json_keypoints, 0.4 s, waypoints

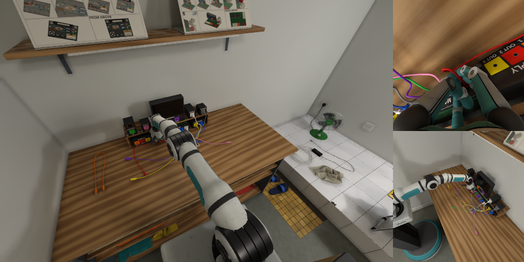R 869 88 38, 31 1 -95, 95 3 31, 24, tips 0 28 100, 9 -4 147, 11 11 146, -12 11 146, -9 -4 146. Base. Camera 17 154 866, 67 -30 -68, -41 -91 0
{"arm": {"points": [832.1, 87.1, 151.6, 848.4, 87.7, 30.7, 890.2, 89.0, 44.4], "thumb": [0.0, 28.2, 100.2], "index": [8.6, -4.0, 146.7], "middle": [11.1, 11.1, 145.6], "ring": [-11.9, 10.8, 146.1], "little": [-8.9, -4.1, 146.3]}, "base": [0.0, 0.0, 0.000]}

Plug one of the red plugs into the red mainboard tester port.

{"arm": {"points": [835.7, 87.3, 153.3, 851.5, 87.9, 32.3, 893.6, 89.1, 45.8], "thumb": [0.0, 27.6, 99.0], "index": [-6.4, 8.0, 134.7], "middle": [3.1, 20.1, 145.6], "ring": [-7.0, 10.5, 144.4], "little": [9.1, 7.9, 133.3]}, "base": [0.2, 0.8, 0.000]}
